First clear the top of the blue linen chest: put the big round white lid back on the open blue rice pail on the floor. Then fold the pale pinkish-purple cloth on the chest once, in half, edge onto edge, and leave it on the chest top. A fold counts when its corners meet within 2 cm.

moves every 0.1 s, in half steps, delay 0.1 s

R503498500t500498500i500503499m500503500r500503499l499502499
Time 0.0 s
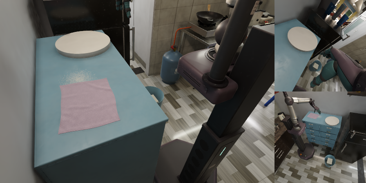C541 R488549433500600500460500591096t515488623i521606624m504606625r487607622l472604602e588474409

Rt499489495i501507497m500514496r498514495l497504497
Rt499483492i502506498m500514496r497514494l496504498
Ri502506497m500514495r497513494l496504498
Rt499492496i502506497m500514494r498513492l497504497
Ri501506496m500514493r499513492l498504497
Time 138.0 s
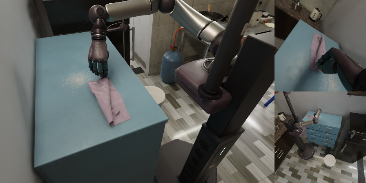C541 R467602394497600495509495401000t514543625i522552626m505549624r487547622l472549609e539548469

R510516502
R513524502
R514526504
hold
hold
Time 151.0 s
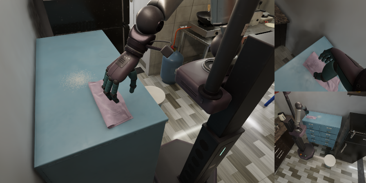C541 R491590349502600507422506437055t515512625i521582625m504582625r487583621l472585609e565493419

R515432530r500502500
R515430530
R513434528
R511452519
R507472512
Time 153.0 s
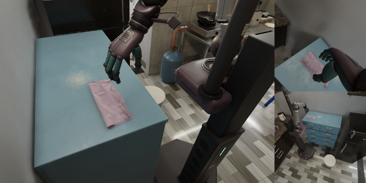C541 R494575355502600507422506437063t515508625i521586625m504586625r487587621l472588609e579490422

hold
hold
hold
hold
hold
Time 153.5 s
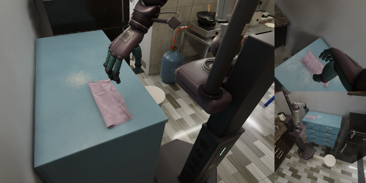C541 R494575355502600507422506437063t515508625i521586625m504586625r487587621l472588609e579490422

done
